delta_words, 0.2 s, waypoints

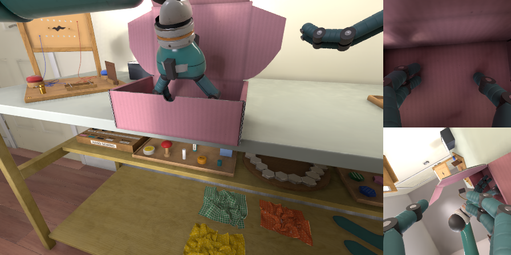R 201 -49 345, -83 9 56, -17 91 -39, 60, tips 0 -39 146, 12 38 146, -12 38 146. L -6 134 379, 12 92 38, 91 5 -40, 84, tips 0 51 145, 12 -50 147, -12 -50 147. Base. Head 17 25. Camera 936, 0 43 90, 100 0 0

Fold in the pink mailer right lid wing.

R right 8 down 19 near 8 tipnear 9 ccw 2 tipleft 3 open 1t500500500i500501500m500500500 L left 1 down 10 tipleft 1 open 5t500503501i500500500m500498501 B500500500 E499500
